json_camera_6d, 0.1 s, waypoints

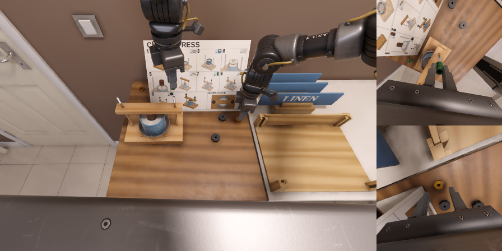R 227 -56 711, 0 52 85, -13 85 -52, 48. L -48 -132 493, 0 52 85, 32 81 -49, 16. Base. Camera 638, 0 -52 -85
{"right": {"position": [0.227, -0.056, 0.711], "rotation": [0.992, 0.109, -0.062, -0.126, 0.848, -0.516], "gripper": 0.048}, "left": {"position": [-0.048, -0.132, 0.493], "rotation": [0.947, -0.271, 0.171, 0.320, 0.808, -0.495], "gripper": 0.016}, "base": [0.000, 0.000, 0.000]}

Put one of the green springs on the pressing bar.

{"right": {"position": [0.231, -0.054, 0.714], "rotation": [0.991, 0.113, -0.066, -0.131, 0.847, -0.515], "gripper": 0.048}, "left": {"position": [-0.048, -0.132, 0.491], "rotation": [0.948, -0.274, 0.160, 0.317, 0.809, -0.495], "gripper": 0.009}, "base": [0.000, 0.000, -0.001]}
